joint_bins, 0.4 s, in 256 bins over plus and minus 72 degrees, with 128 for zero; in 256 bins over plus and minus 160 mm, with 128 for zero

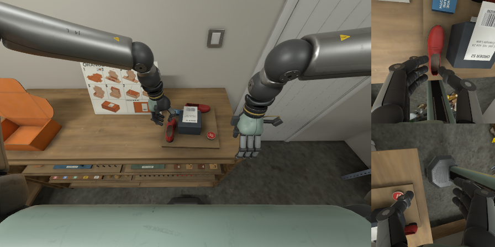R joints 129 44 -119 133 -73 32 -6, 350 -206 172, -21 -1 -98, -98 0 21, 83, tips 0 -51 145, 23 50 147, 0 50 147, -23 50 146. L joints 122 24 -126 108 -55 22 -100, 507 98 127, 0 -10 -99, -5 -99 10, 19, tips 0 19 145, 23 -18 146, 0 -18 146, -23 -18 146. Torso joints 737. Base. Head 0 53. Camera 129 -1 595, 60 0 -80, 0 -100 0

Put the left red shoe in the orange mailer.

128 128 128 128 128 128 128 169 128 128 128 128 128 128 128 128 128 128 128 128 119 127 125 126 132 119 127 38 128 128 128 128 128 128 128 128 128 128 128 128 128 128 128 128 128 128
